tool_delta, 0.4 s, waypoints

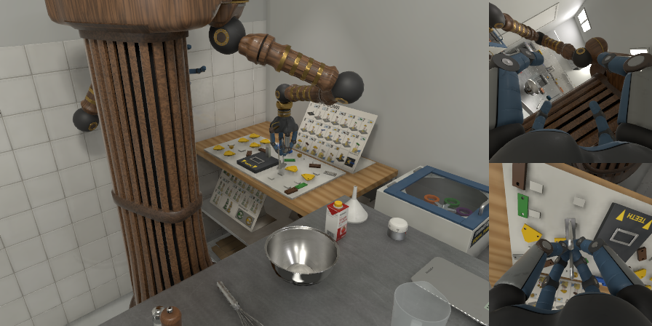R 169 727 1611, 1 100 -1, -18 1 98, 0, tips 0 -11 179, 13 0 179, 0 8 179, -7 0 178. L -257 327 1669, 66 -30 -69, 4 -90 43, 138, tips 0 79 179, 78 0 179, 0 -79 179, -78 0 179. Base. Camera 1714, -1 44 90, 100 2 0

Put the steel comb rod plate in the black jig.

R528559480503500449500t500512493i483500490m501484490r514500491 L500500500500500500501t500500500i500500500m500500500r500500500 B500500500
